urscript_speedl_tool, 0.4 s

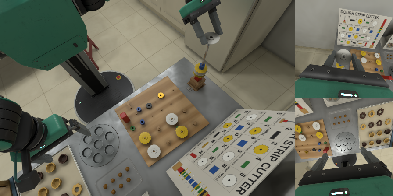R -276 410 66, 0 100 0, -82 0 -58, 110. L 160 389 398, 41 66 -63, -84 0 -54, 52. Camera 1457, -11 90 43, 99 13 0

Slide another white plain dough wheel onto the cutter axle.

speedl(in_tool([0.000, 0.000, 0.000, 0.00, 0.00, 0.00]), a=5) # right
rq_move(0) # right
speedl(in_tool([-0.014, 0.000, 0.012, 0.00, 0.00, 0.00]), a=5) # left
rq_move(156) # left
